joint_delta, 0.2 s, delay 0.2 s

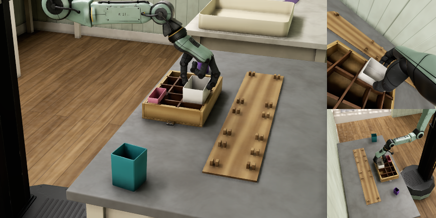R joints -3 8 86 -6 -58 11, 638 33 102, 0 0 -100, 100 -10 0, 65, tips 19 13 149, 31 97 150, 8 98 150, -14 51 67. Torso joints 835. Base. Camera 838 -1557 748, -18 89 -42, 98 20 2

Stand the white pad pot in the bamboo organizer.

R500503449495549507486t500517499i500492499m500491498r500500500 B500500500
